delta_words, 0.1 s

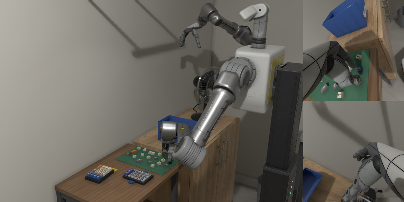R 236 265 1992, 0 100 0, -80 0 60, 104, tips 9 -10 133, 25 112 135, 7 113 135, -11 113 131. L 102 801 1556, -1 100 -1, -2 -1 -100, 11, tips 15 -31 135, 16 -70 135, 7 -47 80, -11 -43 71. Base. Camera 1647, 0 30 95, 100 -1 0

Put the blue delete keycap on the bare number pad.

R away 1 tipaway 0t500500500i500500500m500500500r500500500 L right 9 down 11 away 5 tipaway 1 cw 9 tipright 1 close 1t500500500i500500500m500500499r500500500 B500500500
